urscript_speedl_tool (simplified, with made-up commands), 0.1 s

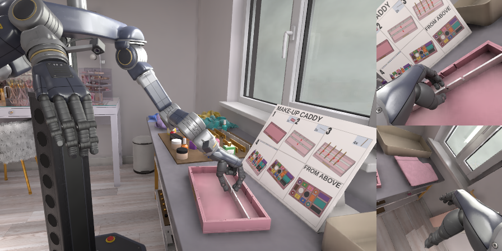R -196 131 411, 0 100 0, 68 0 -73, 96, tips 15 -12 123, 21 106 124, 4 106 125, -13 107 122, -28 104 102. L 145 371 703, 9 100 -3, -99 8 -13, 15, tips 15 -32 124, 23 -62 125, 7 -62 125, -10 -40 62, -22 -39 56. Base. Camera 1143, 1 24 97, 100 -2 0

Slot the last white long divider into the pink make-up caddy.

right: speedl(in_tool([0.000, 0.000, 0.000, 0.00, 0.00, 0.00]), a=5)
right: rq_move(0)
right: set_thumb([0.000, 0.000, 0.000])
right: set_index([0.000, 0.000, 0.000])
right: set_middle([0.000, 0.000, 0.000])
right: set_ring([0.000, 0.000, 0.000])
right: set_little([0.000, 0.000, 0.000])
left: speedl(in_tool([0.003, -0.005, -0.082, 0.00, 0.00, 0.00]), a=5)
left: rq_move(212)
left: set_thumb([0.000, 0.000, 0.000])
left: set_index([0.000, 0.000, 0.000])
left: set_middle([0.000, 0.000, 0.000])
left: set_ring([0.000, 0.000, 0.000])
left: set_little([0.000, 0.000, 0.000])
set_base([0.000, 0.000, 0.00])
